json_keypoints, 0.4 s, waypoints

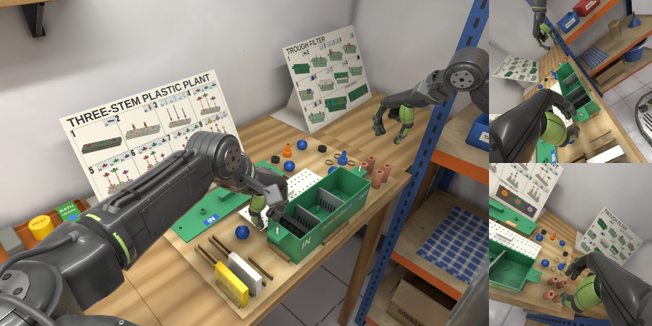R 388 -429 183, 0 0 -100, 99 -17 0, 32, tips 15 23 125, 24 71 125, 6 70 126, -10 40 66, -22 39 59. L 418 -38 142, -1 -1 -100, -3 100 -1, 20, tips 15 -29 124, 24 -64 125, 7 -64 125, -10 -40 66, -21 -40 59. Base. Camera 110 300 614, 59 -54 -60, -67 -74 0
{"right": {"points": [387.4, -429.7, 303.3, 362.0, -425.1, 183.2, 413.6, -433.8, 183.4], "thumb": [15.0, 23.1, 124.7], "index": [23.8, 70.6, 125.2], "middle": [6.1, 70.3, 125.8], "ring": [-9.6, 39.7, 65.8], "little": [-21.6, 38.9, 59.3]}, "left": {"points": [418.2, -37.0, 262.4, 417.1, -18.2, 142.2, 418.2, -57.8, 142.5], "thumb": [15.3, -29.4, 124.4], "index": [23.8, -64.2, 125.3], "middle": [6.7, -63.9, 125.1], "ring": [-9.7, -40.2, 65.6], "little": [-21.0, -39.5, 59.4]}, "base": [0.0, 0.0, 0.000]}

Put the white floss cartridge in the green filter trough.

{"right": {"points": [387.6, -429.4, 302.9, 362.0, -424.9, 182.9, 413.9, -433.7, 183.0], "thumb": [15.1, 23.1, 125.0], "index": [23.8, 71.1, 125.4], "middle": [6.0, 70.3, 125.9], "ring": [-9.6, 39.7, 65.6], "little": [-21.6, 38.4, 59.7]}, "left": {"points": [409.6, 28.7, 221.4, 408.0, 48.7, 101.5, 408.3, 9.1, 101.4], "thumb": [15.4, -29.3, 124.4], "middle": [6.7, -63.3, 125.1], "ring": [-9.7, -40.5, 65.7], "little": [-20.7, -39.5, 59.4]}, "base": [-0.2, -0.2, 0.000]}
